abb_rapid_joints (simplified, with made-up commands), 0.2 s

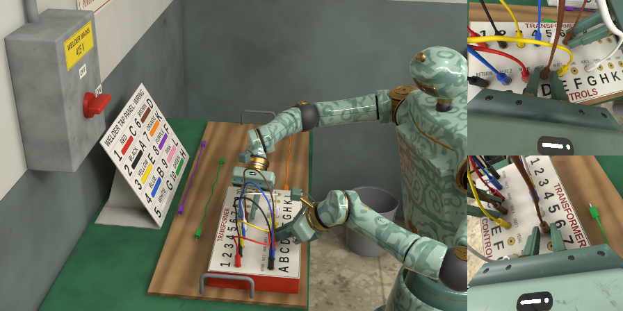R joints 95 18 -74 75 102 -64 5, 678 31 82, 32 63 -71, 90 -44 1, 22. L joints 93 53 -78 113 78 -57 44, 623 141 86, 60 -48 -64, -62 -78 1, 22. Torso joints 184. Base. Camera 981 1339 993, -17 -86 -48, -98 19 1
T_ROB_R: MoveAbsJ [95.3,18.4,-74.0,74.6,102.3,-64.5,5.3], v10, fine, tool0;
T_ROB_R: g_MoveTo 21.6;
T_ROB_L: MoveAbsJ [93.4,52.8,-78.0,113.3,77.5,-56.7,43.6], v10, fine, tool0;
T_ROB_L: g_MoveTo 21.6;
Set_torso [183.8];
Set_base [0.0,0.0,0.0];

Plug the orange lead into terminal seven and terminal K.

T_ROB_R: MoveAbsJ [95.3,19.4,-73.9,75.8,102.4,-64.7,5.6], v30, fine, tool0;
T_ROB_L: MoveAbsJ [93.4,53.8,-77.9,114.4,77.8,-56.9,43.8], v30, fine, tool0;
T_ROB_L: g_MoveTo 28.6;
Set_base [-0.1,0.0,0.0];
